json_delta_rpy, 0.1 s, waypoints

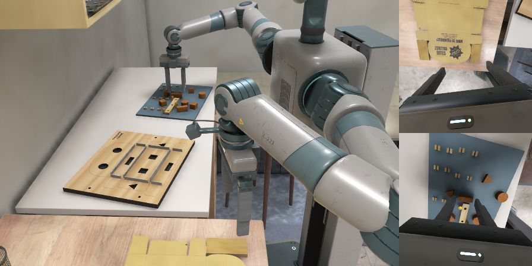R 383 -658 52, 0 0 -100, -94 33 0, 58. L 355 364 207, 0 0 -100, 0 -100 0, 128. Base. Camera 516 980 761, -12 -86 -50, -99 16 -3

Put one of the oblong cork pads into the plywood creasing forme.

{"right": {"position": {"x": 0.2, "y": 0.4, "z": -16.0}, "rotation": {"roll": -0.2, "pitch": -0.1, "yaw": 0.9}}, "left": {"position": {"x": -0.1, "y": 0.5, "z": -0.2}, "rotation": {"roll": 0.2, "pitch": 0.1, "yaw": 0.0}}, "base": {"forward": -0.6, "left": -0.2, "turn_left": 0.0}}
